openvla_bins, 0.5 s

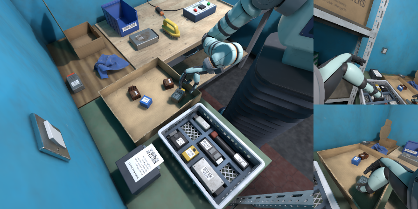R 122 -67 653, -26 85 45, -85 -43 32, 21, tips 13 16 105, 13 62 105, 5 36 62. L 416 110 274, -66 -30 68, 72 -51 47, 81, tips 13 10 103, 18 -89 104, 3 -89 105. Base. Camera 1525, -7 -53 -84

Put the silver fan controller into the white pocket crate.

116 122 162 130 134 146 65 128 128 128 128 128 128 128 128 128 128 128 128 128 128 128 255 128 128 128 128 128 128 128 128 128 128 128 128
